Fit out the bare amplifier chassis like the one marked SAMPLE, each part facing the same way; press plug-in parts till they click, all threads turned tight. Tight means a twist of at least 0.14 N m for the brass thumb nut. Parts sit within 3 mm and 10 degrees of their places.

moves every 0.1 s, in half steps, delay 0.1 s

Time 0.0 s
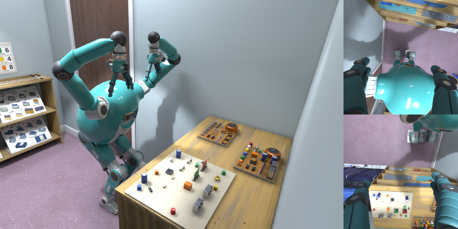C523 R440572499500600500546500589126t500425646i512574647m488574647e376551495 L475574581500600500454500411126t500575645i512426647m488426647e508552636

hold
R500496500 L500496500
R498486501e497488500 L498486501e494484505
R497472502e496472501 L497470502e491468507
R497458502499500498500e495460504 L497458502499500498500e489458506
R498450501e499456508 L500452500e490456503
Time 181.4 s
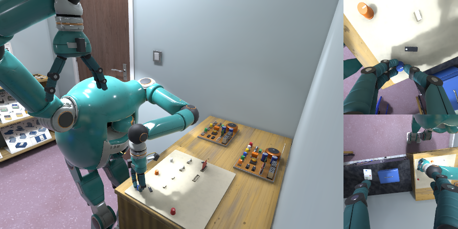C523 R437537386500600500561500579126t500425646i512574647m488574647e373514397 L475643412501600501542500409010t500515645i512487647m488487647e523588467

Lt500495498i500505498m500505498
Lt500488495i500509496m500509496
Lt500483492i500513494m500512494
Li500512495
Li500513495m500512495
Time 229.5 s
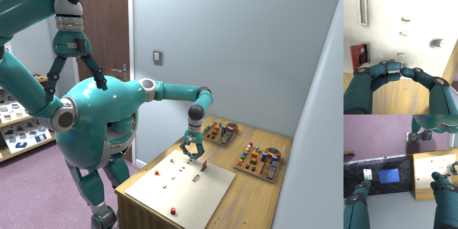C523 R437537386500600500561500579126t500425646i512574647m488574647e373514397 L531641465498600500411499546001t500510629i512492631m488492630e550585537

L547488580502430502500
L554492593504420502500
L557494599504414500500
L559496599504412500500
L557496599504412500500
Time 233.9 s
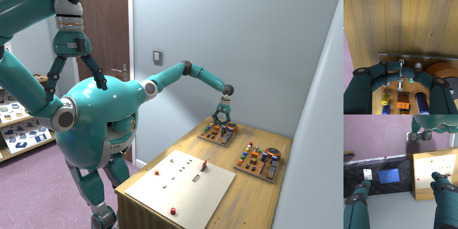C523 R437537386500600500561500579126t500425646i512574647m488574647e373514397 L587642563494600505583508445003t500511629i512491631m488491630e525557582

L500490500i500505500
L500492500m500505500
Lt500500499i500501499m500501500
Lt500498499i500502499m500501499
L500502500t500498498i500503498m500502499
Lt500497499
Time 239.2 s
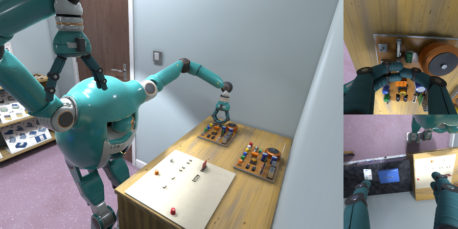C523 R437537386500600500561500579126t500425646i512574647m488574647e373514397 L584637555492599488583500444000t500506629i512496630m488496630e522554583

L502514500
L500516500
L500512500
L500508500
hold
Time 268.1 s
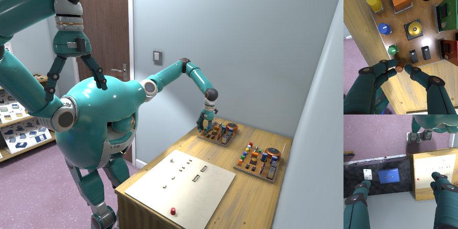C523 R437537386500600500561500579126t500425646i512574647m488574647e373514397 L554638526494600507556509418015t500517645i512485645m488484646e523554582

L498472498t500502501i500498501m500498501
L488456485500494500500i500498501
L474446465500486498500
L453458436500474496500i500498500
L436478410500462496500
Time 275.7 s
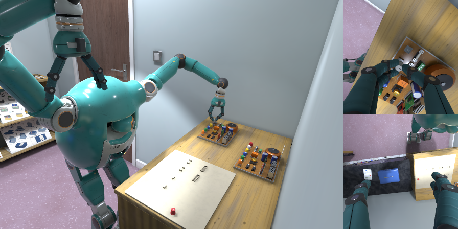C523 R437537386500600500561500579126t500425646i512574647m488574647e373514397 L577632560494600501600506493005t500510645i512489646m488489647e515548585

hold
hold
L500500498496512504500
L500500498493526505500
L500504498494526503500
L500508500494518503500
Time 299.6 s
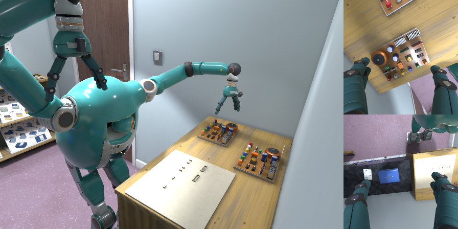C523 R437537386500600500561500579126t500425646i512574647m488574647e373514397 L585604530500600500410500456126t500575646i512426647m488426647e529558577

done
